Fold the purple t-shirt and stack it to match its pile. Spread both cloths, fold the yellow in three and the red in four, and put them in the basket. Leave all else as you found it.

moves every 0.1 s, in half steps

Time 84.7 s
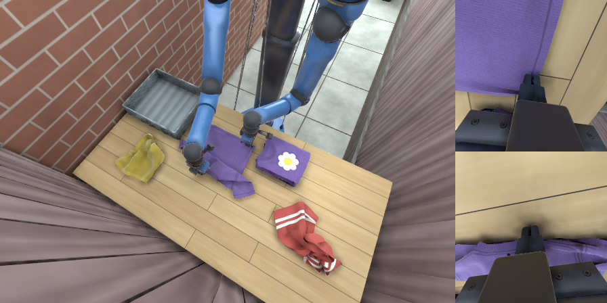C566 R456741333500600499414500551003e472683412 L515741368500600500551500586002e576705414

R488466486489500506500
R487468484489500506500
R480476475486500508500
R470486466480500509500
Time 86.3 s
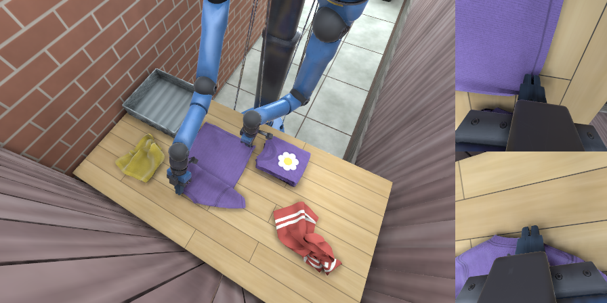C566 R433735307484587453413510548003e466680410 L515741368500600500551500586002e576705414

R500500500498500501500
hold
hold
hold
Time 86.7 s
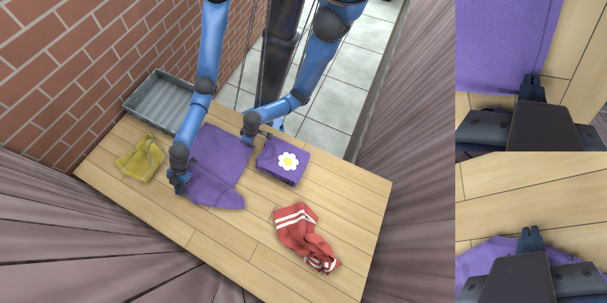C566 R433734306484586452413510548003e466680411 L515741368500600500551500586002e576705414

hold
R494504494497500499500 L501500502
R489508488494500501500 L502498504
R487508484494500501500 L502498504
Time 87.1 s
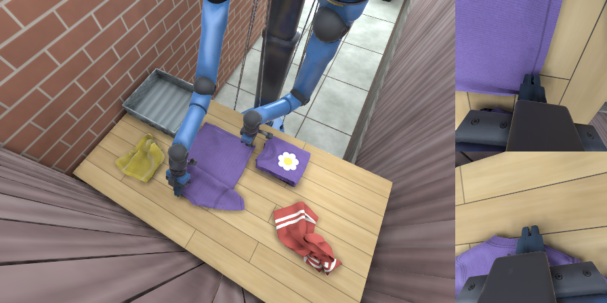C566 R431736304483585450413511548003e465679410 L515741369500600500551500586002e576705415

R486508483494500501500
R486508483493500504500 L502500504
R488508482493500504500 L502498504
R489508483494500501500 L502498504
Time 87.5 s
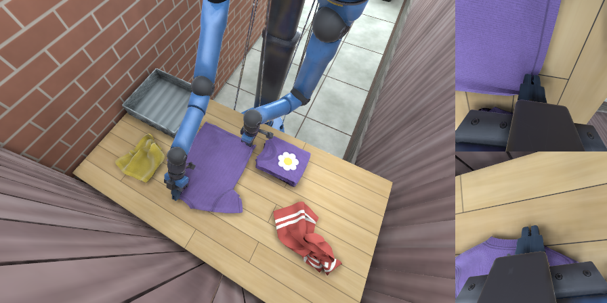C566 R428738300482582446413512547003e464676407 L515740369500600500551500586002e577705415

R487506484494500501500 L502498504
R493506490 L501500502500502500500
hold
hold
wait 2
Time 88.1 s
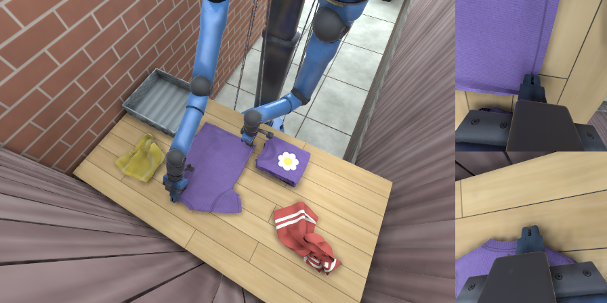C566 R427739299481581444413512547003e462674405 L516741369500600500552500586002e577705415

R500500500500500500532 L500498500500500500533
hold
hold
hold
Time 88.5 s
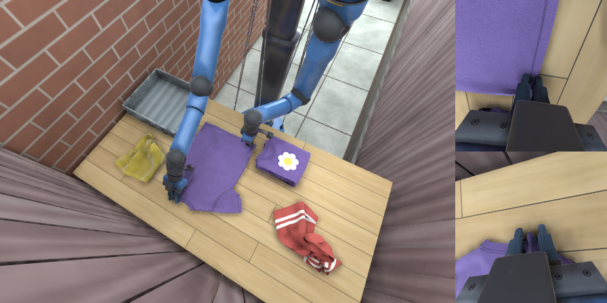C566 R427739298481581444413512547032e462674405 L516740369500600500552500586016e577705415

hold
hold
hold
hold
R501496502 L500496500
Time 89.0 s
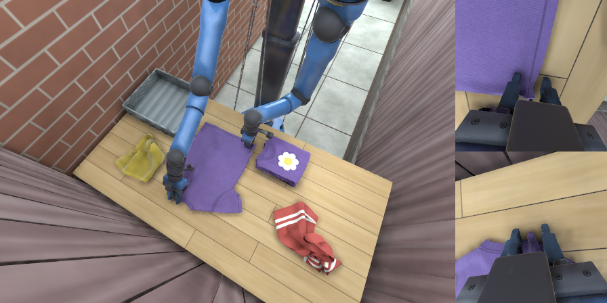C566 R427739298481581444413512547035e462674405 L516740369500600500552500586035e577705415

R501486502e502490504 L500486500e503486501
R500472500e501472502 L501474502e503470501
R499458498e500462500 L501460502e501460502
R500448500e502464504 L501450502e499460498
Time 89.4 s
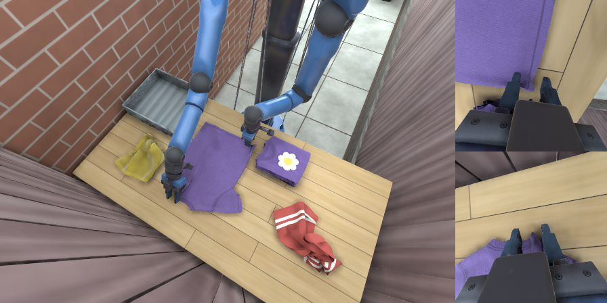C566 R427732298481581444413512547035e462669406 L516733370500600500552500586035e577700415

R500448500e502464504 L500450500e499460498
R501458502e501462502 L500458500e500460500
R500462500e501462502 L500462500e501460502
R500464500e500462500 L500464500e501460502
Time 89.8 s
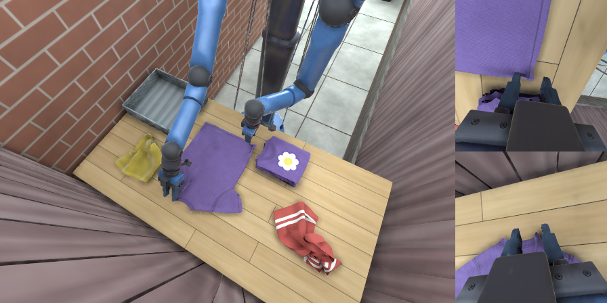C566 R427722299481581444413512547035e463661406 L516724370500600500552500586035e577691415

R500464500e500460500 L500464500e501460502
R500460500e501460502 L500460500e501460502
R500460500e501462502 L500460500e501460502
R500460500e501462502 L500460500e500460500
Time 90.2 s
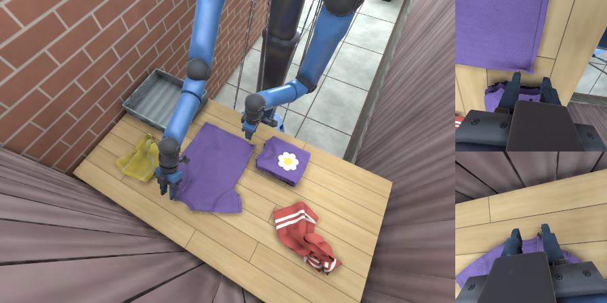C566 R427714299481581444413512547035e463652406 L516715369500600500552500586035e577682415

R500460500e501462502 L500460500e501460502
R500462500e500462500 L500464500e503460501
R500472500e499460498 L500472500e504460503
R500484500e499470498 L501484502e505472504
